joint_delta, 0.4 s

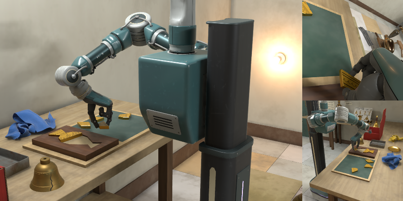R joints 107 12 -118 98 -65 103 15, 425 -46 81, -1 -5 -100, -47 -88 5, 14, tips 15 27 124, 16 67 125, 7 45 63, -10 43 56, -22 42 51. Torso joints 573. Base. Camera -559 895 571, 60 -75 -29, -78 -63 -1

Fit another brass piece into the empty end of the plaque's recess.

R450491532405676443785486t501510498i501490498m500500500r500499500l500500500 T501 B500500500
